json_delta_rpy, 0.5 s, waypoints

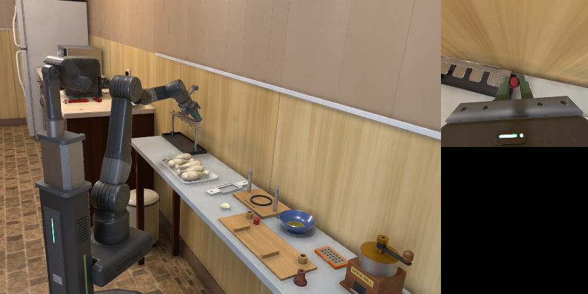R 691 -2 206, 63 -18 -75, -26 -96 1, 21. Base. Camera -955 -1029 691, 84 45 -31, 49 -87 6

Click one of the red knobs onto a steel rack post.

{"arm": {"position": {"x": 24.2, "y": 31.0, "z": -1.2}, "rotation": {"roll": 0.4, "pitch": -0.4, "yaw": 3.8}, "grip": 0.00}, "base": {"forward": 0.1, "left": 0.1, "turn_left": 0.0}}
